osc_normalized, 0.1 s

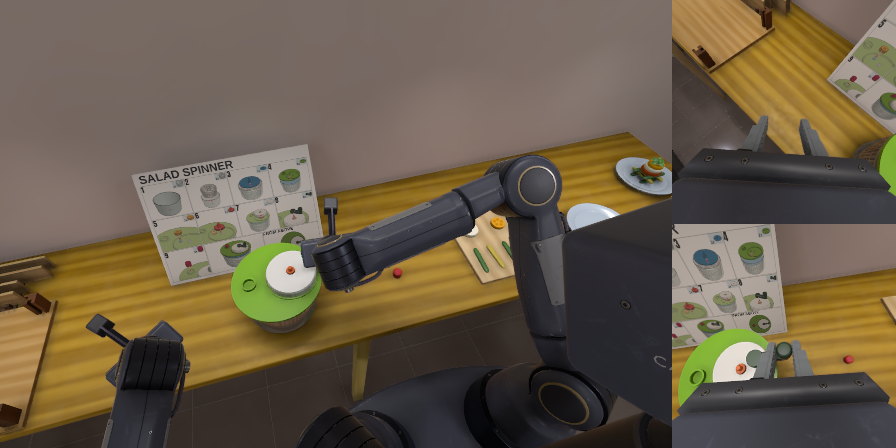R 450 125 221, 71 -7 -70, -9 -100 0, 22. L 327 516 186, 49 41 -76, 64 -77 0, 45. Base. Camera -1 212 840, 62 -15 -77, -26 -97 -2

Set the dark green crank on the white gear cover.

[-0.002, 0.030, -0.006, 0.000, 0.000, 0.000, 0.68, 0.000, 0.000, 0.000, 0.000, 0.000, 0.000, 0.18, 0.000, 0.000, 0.000]
